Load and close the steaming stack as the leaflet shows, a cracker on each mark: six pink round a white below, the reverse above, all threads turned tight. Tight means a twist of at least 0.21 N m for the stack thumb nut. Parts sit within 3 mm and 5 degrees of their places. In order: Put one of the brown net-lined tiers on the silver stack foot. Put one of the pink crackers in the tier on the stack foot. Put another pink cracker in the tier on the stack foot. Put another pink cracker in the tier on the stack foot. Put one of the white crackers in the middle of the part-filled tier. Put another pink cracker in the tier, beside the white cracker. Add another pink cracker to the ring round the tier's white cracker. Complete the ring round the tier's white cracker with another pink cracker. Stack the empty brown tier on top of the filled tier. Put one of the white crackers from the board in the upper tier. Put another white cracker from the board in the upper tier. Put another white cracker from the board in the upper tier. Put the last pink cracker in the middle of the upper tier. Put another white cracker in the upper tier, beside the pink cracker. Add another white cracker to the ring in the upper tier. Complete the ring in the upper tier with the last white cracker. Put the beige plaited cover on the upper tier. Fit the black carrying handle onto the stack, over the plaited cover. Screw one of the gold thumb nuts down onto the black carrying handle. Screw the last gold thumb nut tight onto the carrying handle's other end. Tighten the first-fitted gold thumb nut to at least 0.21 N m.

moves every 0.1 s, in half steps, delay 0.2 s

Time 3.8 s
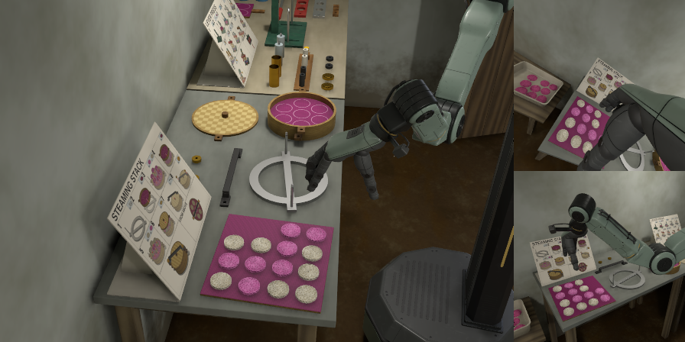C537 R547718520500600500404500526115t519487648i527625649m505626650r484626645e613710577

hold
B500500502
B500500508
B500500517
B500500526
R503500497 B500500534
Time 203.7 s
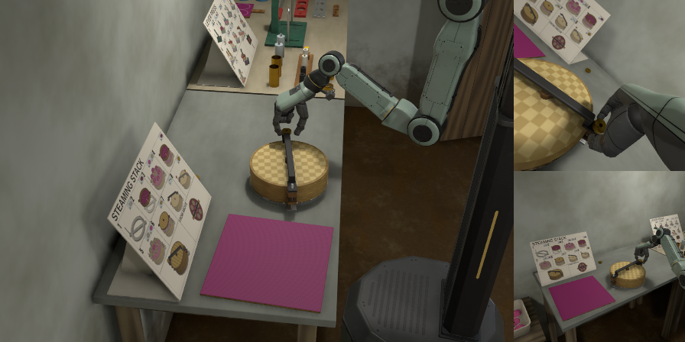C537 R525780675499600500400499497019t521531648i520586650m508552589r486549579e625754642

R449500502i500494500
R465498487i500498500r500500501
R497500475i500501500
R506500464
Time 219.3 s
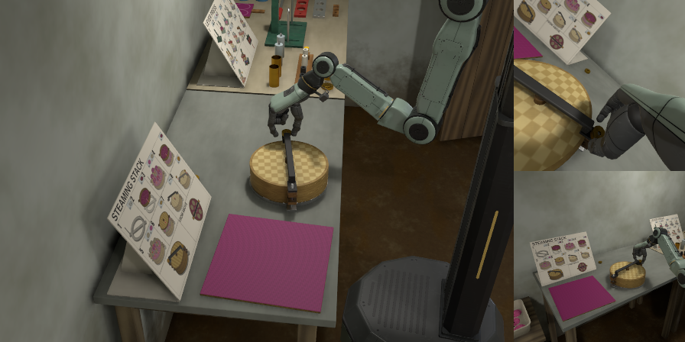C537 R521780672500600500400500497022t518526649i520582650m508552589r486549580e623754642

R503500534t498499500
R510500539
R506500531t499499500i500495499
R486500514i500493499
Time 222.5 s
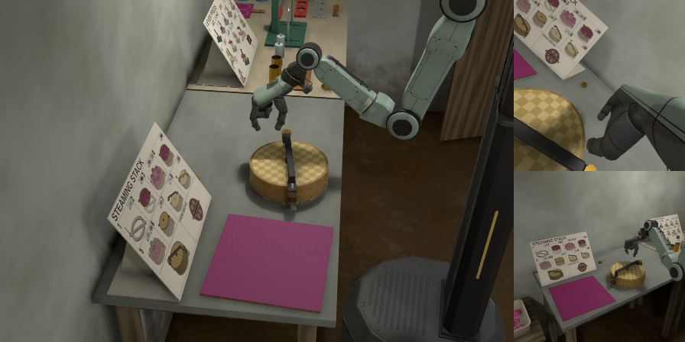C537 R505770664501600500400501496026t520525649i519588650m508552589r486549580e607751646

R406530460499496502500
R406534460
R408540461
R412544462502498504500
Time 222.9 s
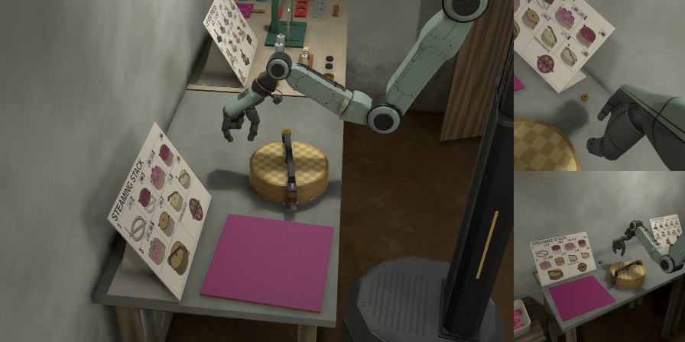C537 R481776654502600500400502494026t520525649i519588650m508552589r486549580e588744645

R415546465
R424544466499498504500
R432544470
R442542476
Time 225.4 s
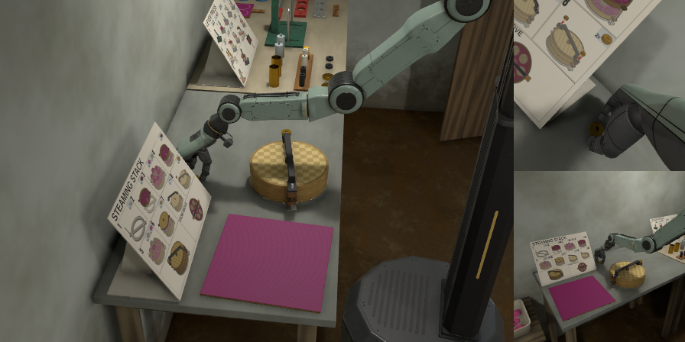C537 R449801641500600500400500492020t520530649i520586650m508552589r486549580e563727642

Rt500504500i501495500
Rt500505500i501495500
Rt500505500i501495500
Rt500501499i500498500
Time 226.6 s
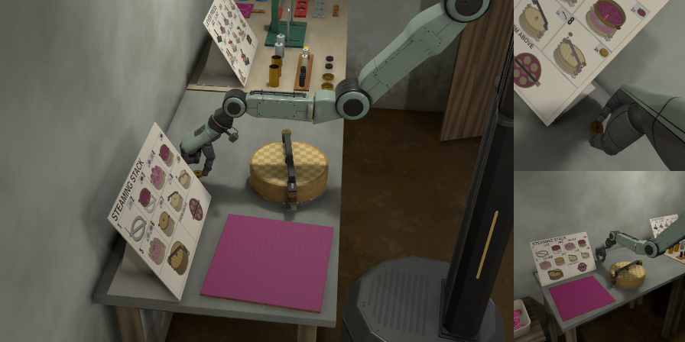C537 R454794639499600500401499490011t520535649i520579650m509552585r486549575e570733642

R572450471500492497500
R579448466500490497500m500500496r500501497
R586448461500488497500
R589450457500488497500
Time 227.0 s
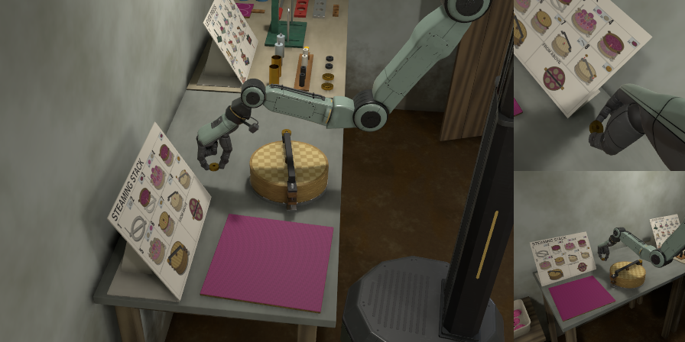C537 R471783633499600500401499484011t520535649i521579650m509553579r486550571e586743639

R592456454500486497500m500502499r500501498
R594464451500484497500
R597470450500484497500
R597478450500484497500
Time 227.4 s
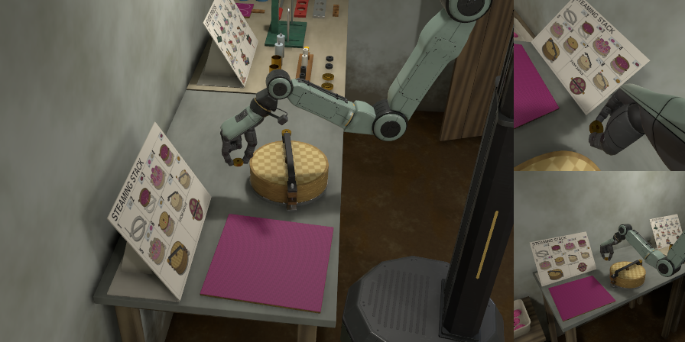C537 R488773625499600500403499476012t520535649i521579650m509553576r486551568e597748637

R597486450500484497500
R597500450498484496500
R596512452498484496500
R573526464500488497500
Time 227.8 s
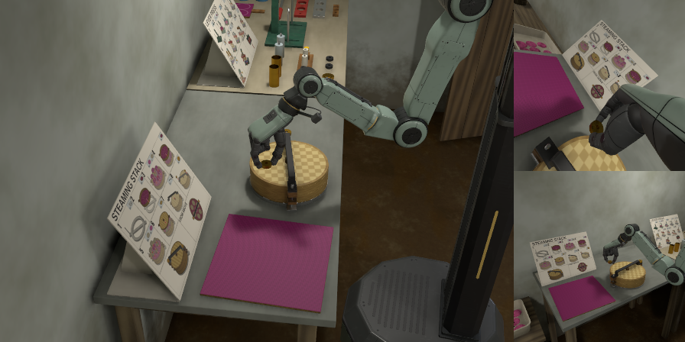C537 R512768613499600501407499464012t520535649i521579650m509554576r486551567e616753636

R541540482498492499500
R516534493
hold
hold
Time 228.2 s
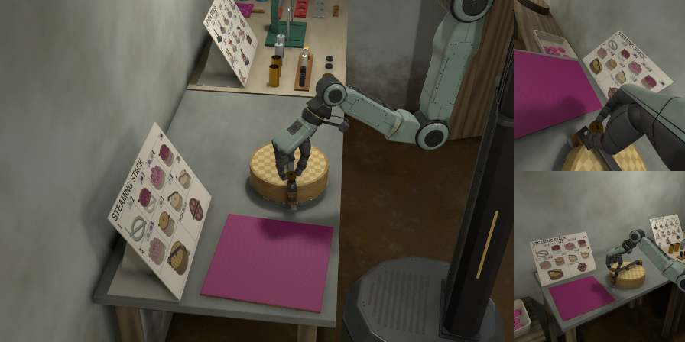C537 R524774607499600500410500457012t520535649i521579650m509554576r486551567e626754636

hold
hold
hold
hold
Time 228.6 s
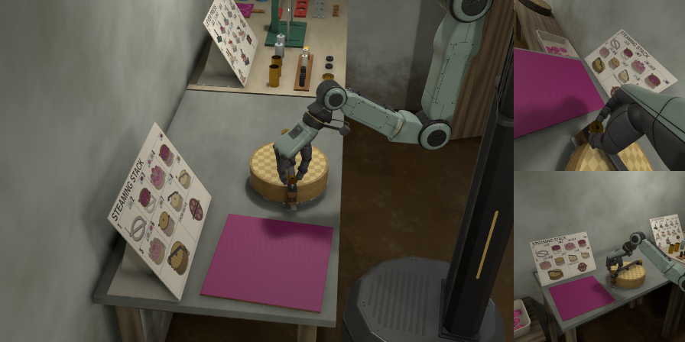C537 R525776606500600500410500456012t520535649i521579650m509554576r486551567e627754637

R501500498
R501498498
hold
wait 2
R500504500
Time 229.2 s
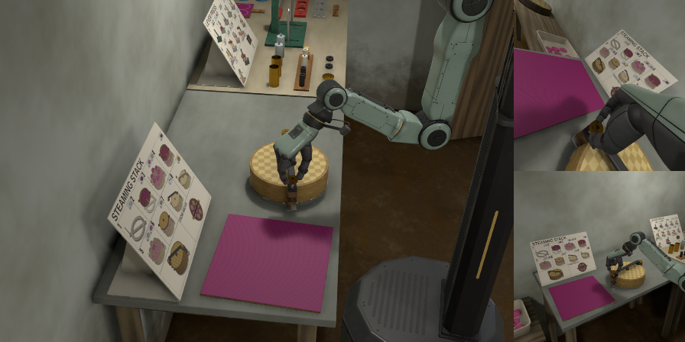C537 R525775606500600500410500456012t520535649i521579650m509554576r486551567e627754637

R500508500
R500508500
R500506500
R497504500
R497502500
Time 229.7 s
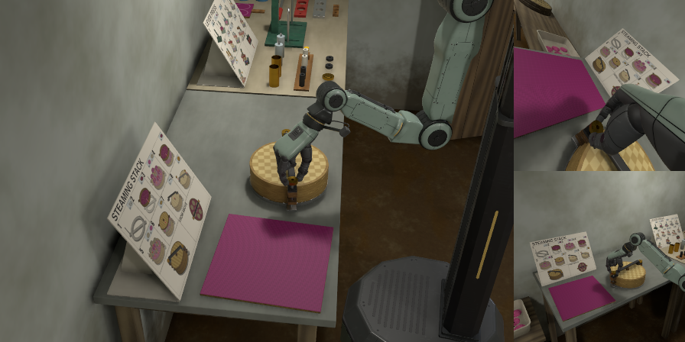C537 R525777606500600500410500456012t520535649i521579650m509554576r486551567e628754637

R500502500t500511497
R503502500
hold
R499502502
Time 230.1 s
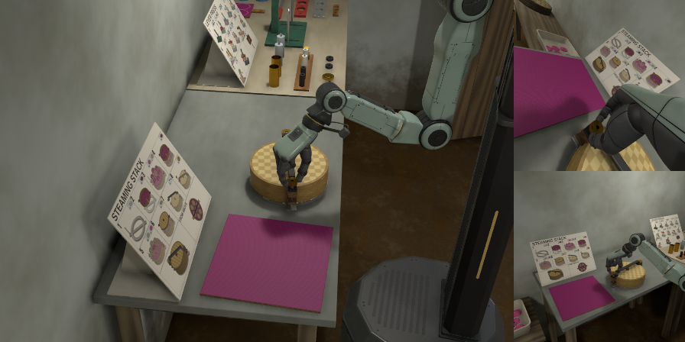C537 R525778606500600500410500456012t520535649i521579650m509554576r486551567e628754637

R499504502
R500504500500502500500
R500504500500512500500
R500504500500524500500
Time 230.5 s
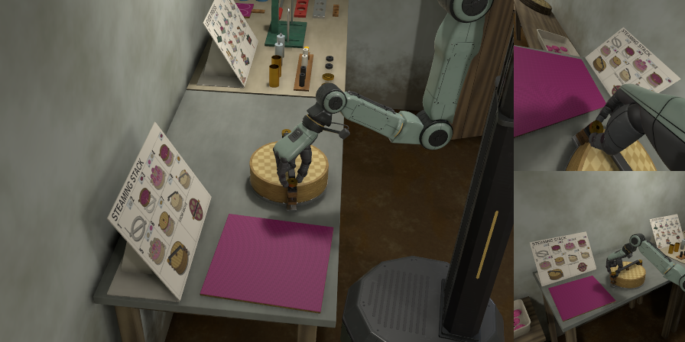C537 R525778606500600500410500456012t519535649i521579650m509554576r486551567e628754637

R500502500500532500500
R500502503500538500500
R499502502500540500500
R500502500503538500500
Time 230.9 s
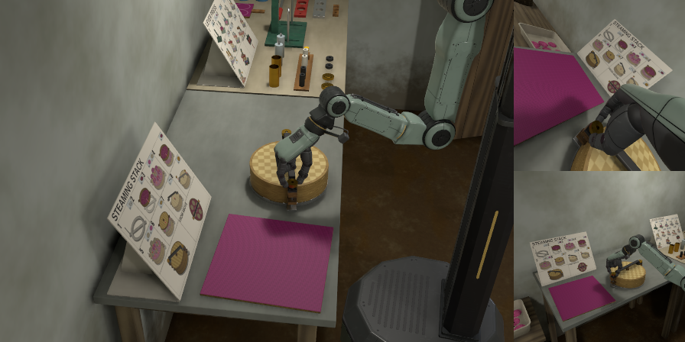C537 R525779606500600499403500475013t519535649i521578650m509554576r486551567e631755637

R500500500503524500500
R499502502500508500500
hold
hold
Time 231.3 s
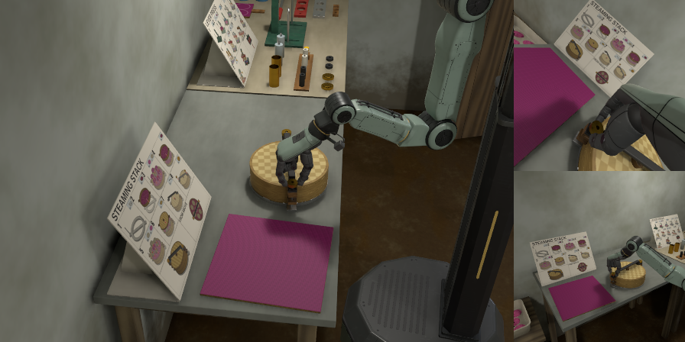C537 R525779606500600500400500497013t519534649i521578650m509554576r486551567e631755637

R500500500t502509498i501492498
R500498500t500503499i500497499
Rt500499500i500501500
R500500503
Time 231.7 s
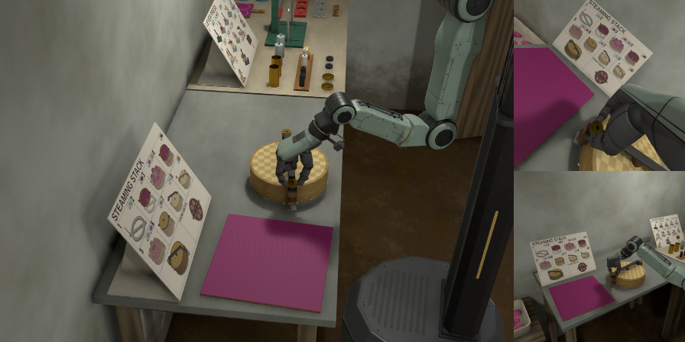C537 R525779606500600500400500497014t519533649i521578650m509554576r486551567e631755637

R500502513t500499500
R498504522i500501500
R487502515t500497500i500502500
R479500501m500499503r500499502
R487500484i499502500m500499506r500498506
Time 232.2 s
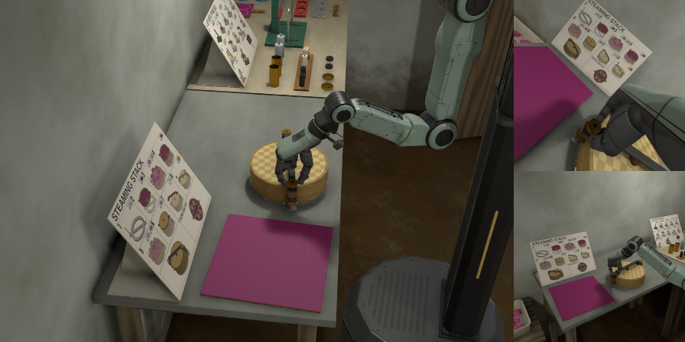C537 R524780609500600500400500497016t519532649i521580650m509554576r486551567e630755637

R500500472m500499506
R495500465t504503500
R492500465t505505500
R521500478t506508499
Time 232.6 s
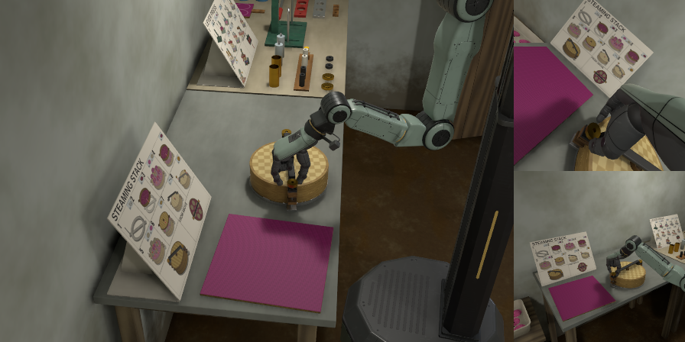C537 R523779607500600500400500497023t515526649i520582650m509553581r486549572e628754636

R551500495t504509499
R535500513t501504499m500500502r500500502
R501500527t499499500m499500503r500499504
R494502536m499499504
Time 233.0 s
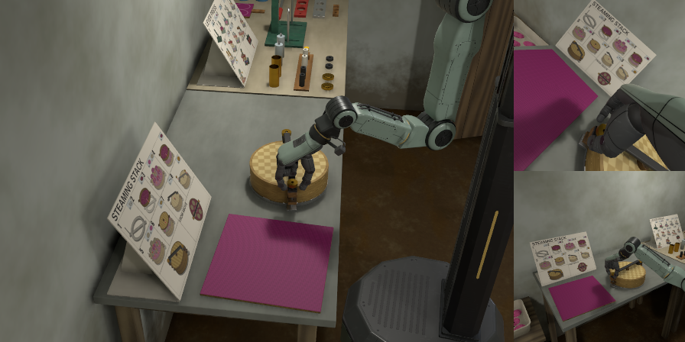C537 R527780602500600500400500497018t521531648i520582650m509553583r486549573e632755637

R498502537i500494499
R483502525t499499500m500500501
R464500507i500493499
R473500486i500498500m500500501
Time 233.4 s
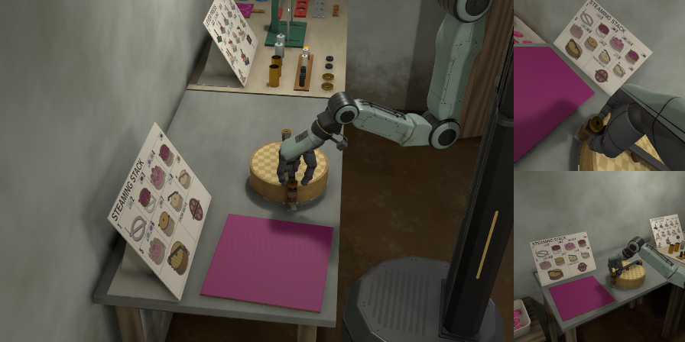C537 R527780609500600500400500497019t520530648i520585650m508552587r486548577e632755637

R494500469i500501500m500500502r500500502
R495500462
R492500465t505505500r500500501
R521500481
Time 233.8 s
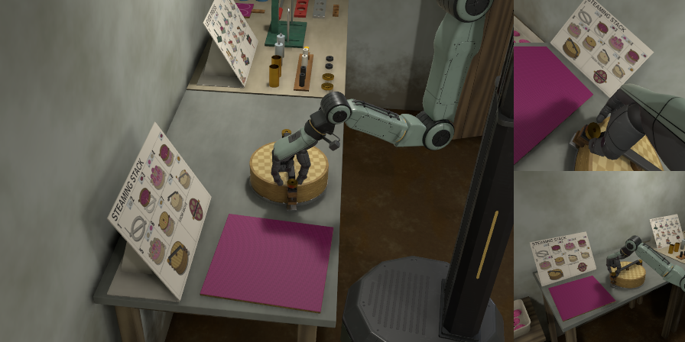C537 R523780605500600500400500497023t515525649i520582650m508552588r486548578e628754636

R549500496t504509499
R535500513t501503500
R501498527t499500500m500500501r500500501
R494502536t499498500
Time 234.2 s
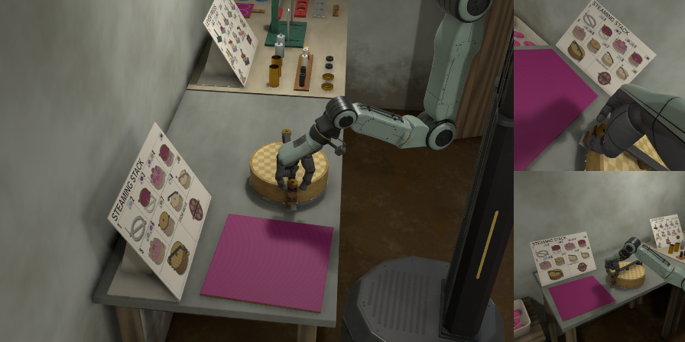C537 R528780602500600500400500497018t521531648i520585650m508552588r486548579e633755638

R498502537i499494499
R483502525
R464500507i500493499
R473500486i500498500
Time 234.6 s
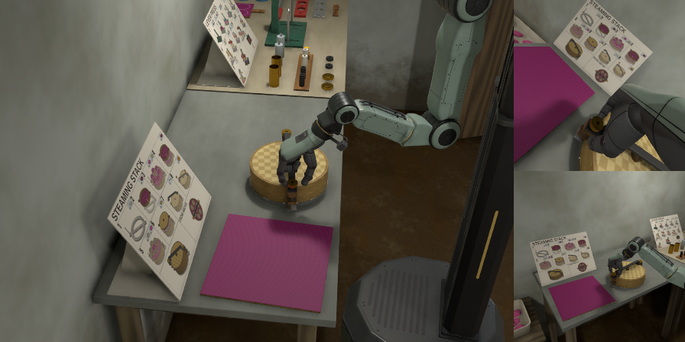C537 R527780609500600500400500497020t520530648i520585650m508552589r486548579e633755637

R492500468i500501500
R495500462
R491500467t504505500
R521500481t505507500
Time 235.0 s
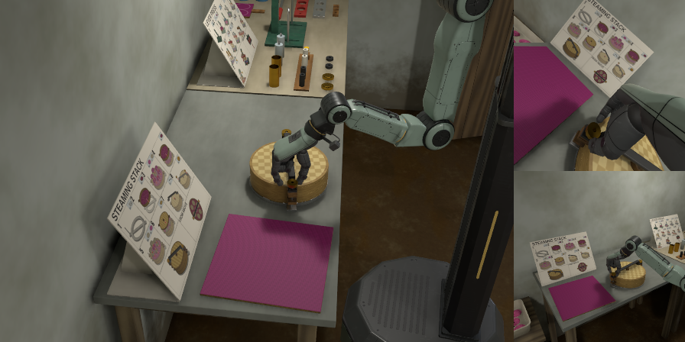C537 R523780606500600500400500497022t516526649i520582650m508552589r486548580e629754636

R551500498t503509499
R535500513t501504500
R501498527t499500500
R494502536t499498500
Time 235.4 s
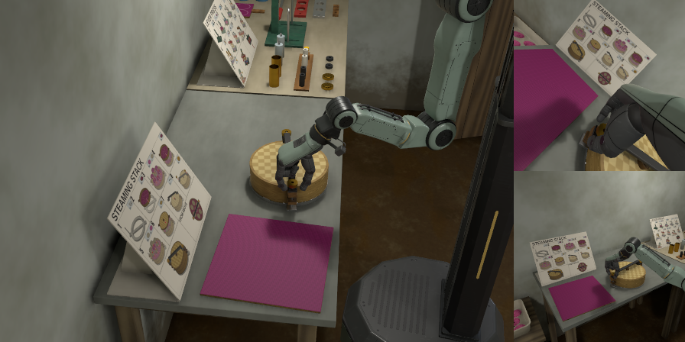C537 R528780602500600500400500497019t521531648i520586650m508552589r486548580e633755638

R498502537i499494500
R483502525i499493500
R464500507i500493499
R471500484i500498499
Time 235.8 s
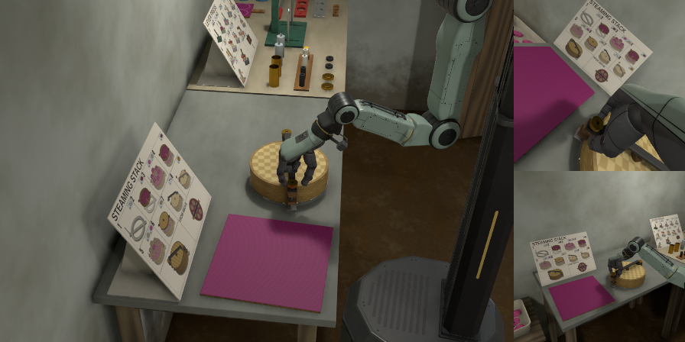C537 R527780608500600500400500497021t520530649i520587650m508552589r486548580e634755638

R492500468i500501500
R496500463
R491500467t505505500
R519500480t505507500i500501500
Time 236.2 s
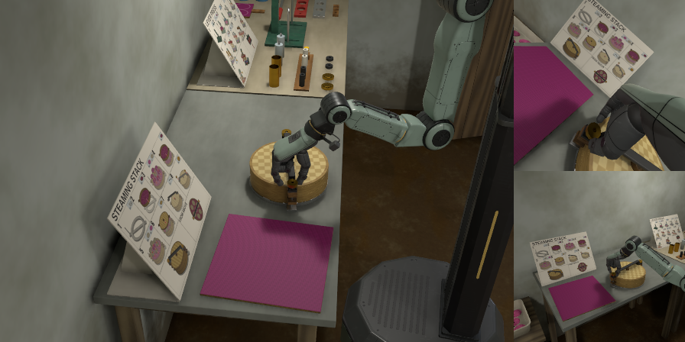C537 R523780605500600500400500497023t516525649i520581650m508552589r486548580e628754636

R549500496t503509500
R535500513t501503500
R504498527t499499500
R494502536
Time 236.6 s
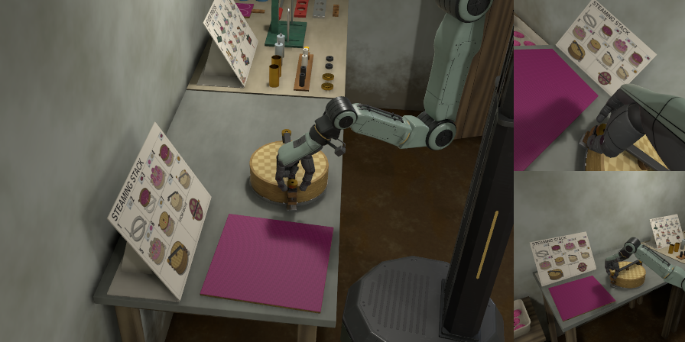C537 R527780602500600500400500497018t521531649i520582650m508552589r486548580e632755637

R497504539i499494499
R481502526i499493499
R464498507i500493499
R474498484i500498500
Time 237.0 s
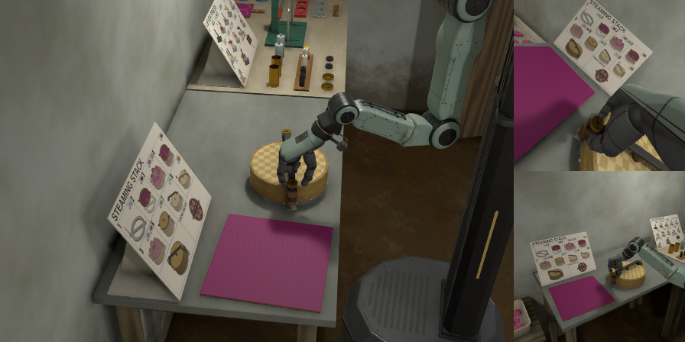C537 R527780609500600500400500497020t520530649i520585650m508552589r486548580e633755638

R492502468i500501500
R495502462
R491500467t504505499
R521498481t505507499
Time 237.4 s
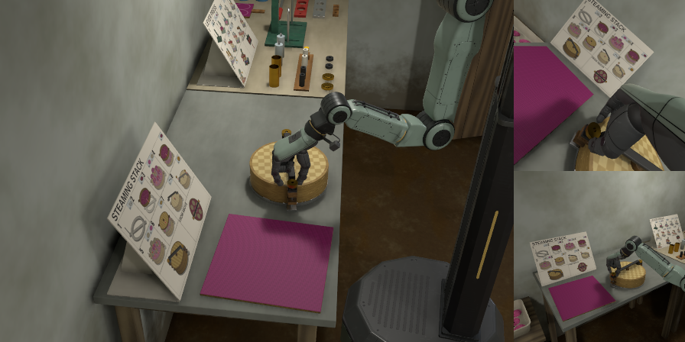C537 R523780606500600500400500497022t516526649i520581650m508552589r486548580e629754636

R549500496t504508499
R535500513t501503500
R503500525t499500500
R495502537t498499500
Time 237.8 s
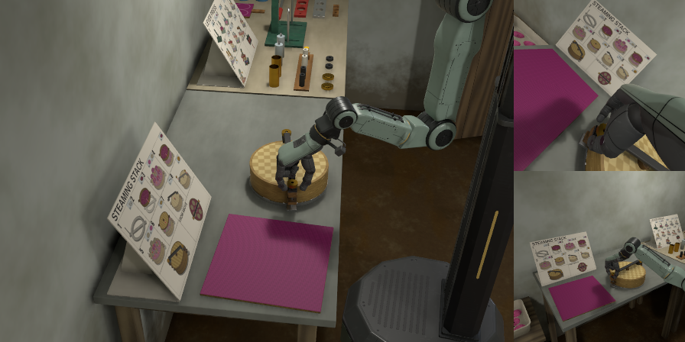C537 R528780602500600500400500497019t521531648i520585650m508552589r486548580e633755638

R500502538t499499500i500494499
R494502526501502498500i499493499
R484500510t500499500i500493499
R484500500i500495499
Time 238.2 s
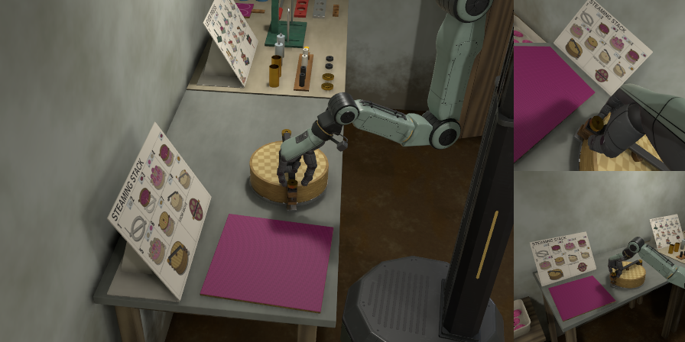C537 R527780608500600500400500497020t520530648i520587650m508552589r486548580e634755638

R493502496i499500500
R498500499i500502500
hold
Ri500501500
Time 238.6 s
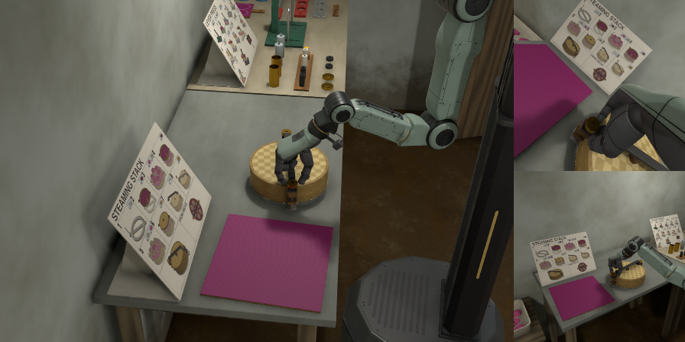C537 R525780609500600500400500497018t520530648i520581650m508552589r486548580e632755637

hold
R493500499
R481498498
R482496490
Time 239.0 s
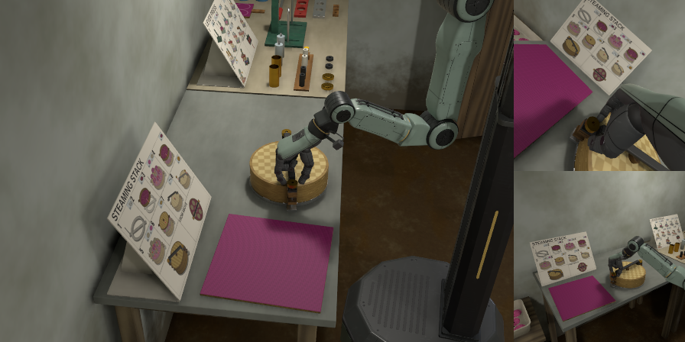C537 R525780609500600500400500497019t520530648i520582650m508552589r486548580e632755637

R498498477
R501498467t501503500
R491498464
R502500473t504506500
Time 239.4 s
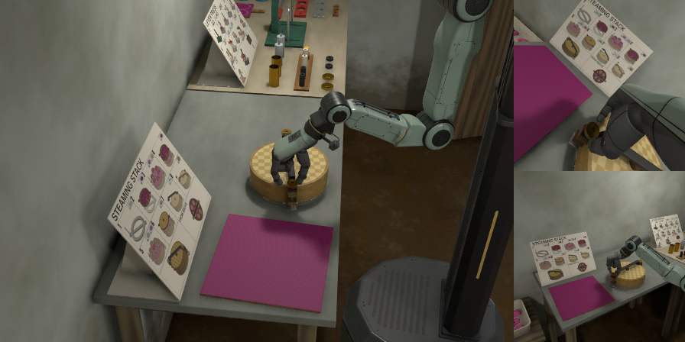C537 R523780606500600500400500497022t516526649i520582650m508552589r486548580e628754636

R539500488
R547500505t503507499
R518498522t500501499
R496500533t499499500
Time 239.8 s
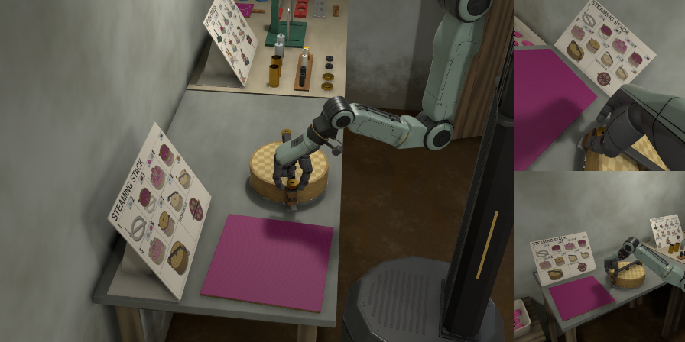C537 R527780602500600500400500497018t520531649i520582650m508552589r486548580e632755637

R497504539
R492504532t499498500i499493499
R470500517i500493499
R465498495i500495500
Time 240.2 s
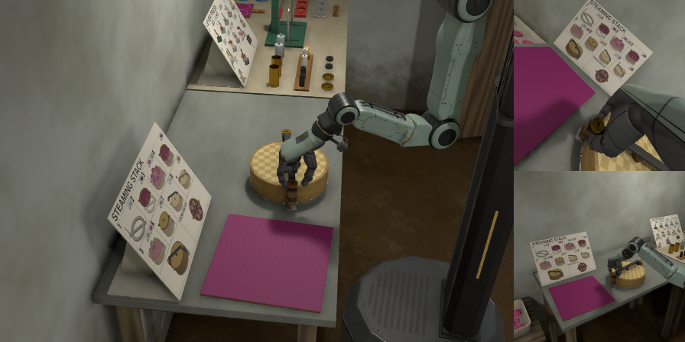C537 R527780608500600500400500497020t520530649i520587650m508552589r486548580e633755638

R485500475i500500501
R498502465i500501500
R491500464
R503498474t505506500i500501500
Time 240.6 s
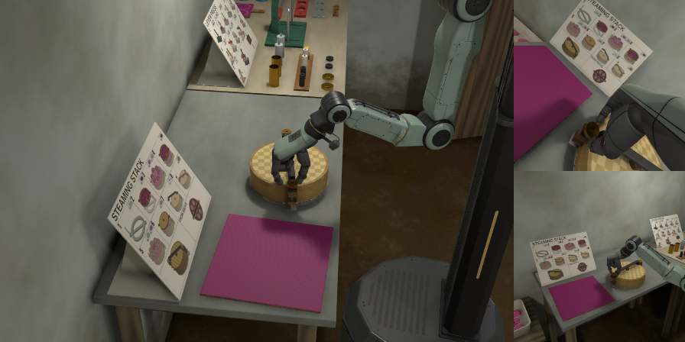C537 R523780606501600500400501497022t516526648i520582650m508552589r486548580e628754636

R539500488t505508500
R547502505t503506500
R516500521t500501500
R496500530t499499500
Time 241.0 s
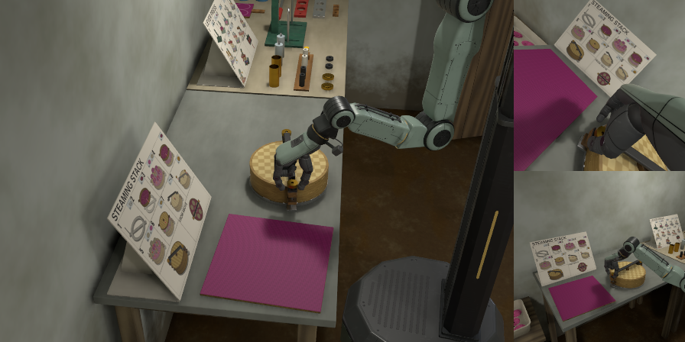C537 R526780602500600500400500497019t520530649i520583650m508552589r486548580e630755636

R497502539i499495499
R491502534i499493499
R470500517t499499500
R467498493i500495499
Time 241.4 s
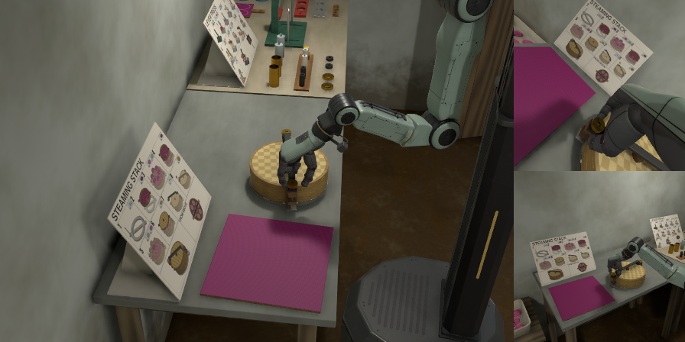C537 R527780607500600500400500497020t520530649i520587651m508552589r486548580e633755638

R485500475i500500499
R497502466i500501500
R491500464t504503500
R503498474t505506500
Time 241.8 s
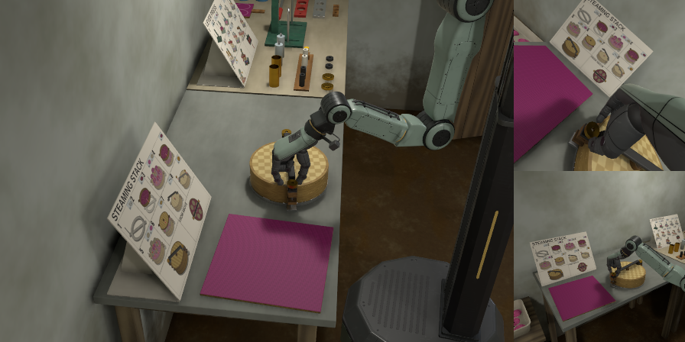C537 R523780607500600500400500497021t516527649i520581650m508552589r486548580e629754636

R539500488t505508499i500501500
R547502505t503507499
R518500520t500501500
R496500530t499499500
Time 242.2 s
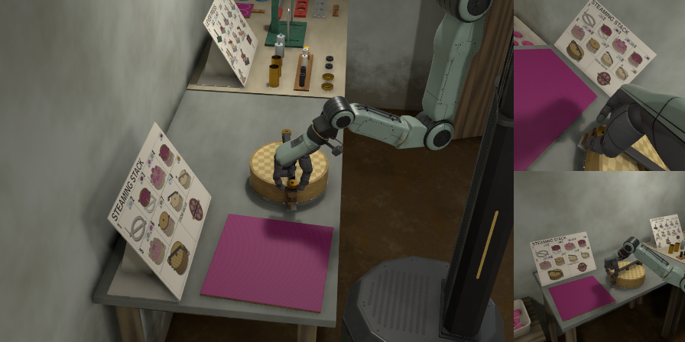C537 R526780602500600500400500497018t520530649i520582650m508552589r486548580e630755636

R497502542t498498500i499495499
R491502534i499493499
R470500517
R465498495i500495499
